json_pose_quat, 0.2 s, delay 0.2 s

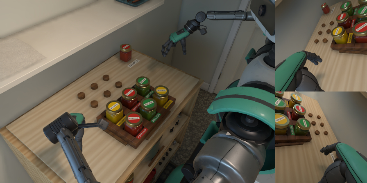R 465 -333 189, 0 1 -100, 71 71 0, 96, tips 15 -11 123, 24 104 125, 6 105 126, -10 41 66, -21 39 59. L 464 338 189, 1 0 -100, -71 71 0, 90, tips 15 6 124, 23 -99 125, 6 -99 126, -10 -40 66, -22 -39 60. Base. Camera 76 574 812, 41 -60 -69, -81 -59 4
{"right": {"position": [0.465, -0.333, 0.189], "rotation": [0.003, -0.383, -0.924, -0.003], "gripper": 0.096, "thumb": [0.015, -0.011, 0.123], "index": [0.024, 0.104, 0.125], "middle": [0.006, 0.105, 0.126], "ring": [-0.010, 0.041, 0.066], "little": [-0.021, 0.039, 0.059]}, "left": {"position": [0.464, 0.338, 0.189], "rotation": [0.003, -0.382, 0.924, 0.000], "gripper": 0.090, "thumb": [0.015, 0.006, 0.124], "index": [0.023, -0.099, 0.125], "middle": [0.006, -0.099, 0.126], "ring": [-0.010, -0.040, 0.066], "little": [-0.022, -0.039, 0.060]}, "base": [0.000, 0.000, 0.000]}

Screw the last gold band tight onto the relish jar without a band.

{"done": true}
